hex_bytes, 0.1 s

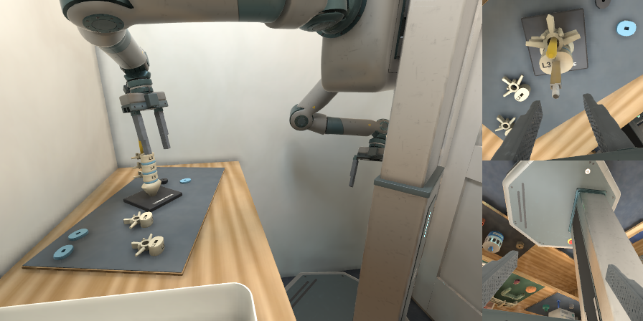R 519 425 914, -30 85 -44, 70 -12 -70, 128. L -265 191 725, 17 98 -11, 54 0 84, 60. Base. Camera 1192, -1 31 95, 100 2 0

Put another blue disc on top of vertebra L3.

80080080080080080000080080080080080080087C800800800
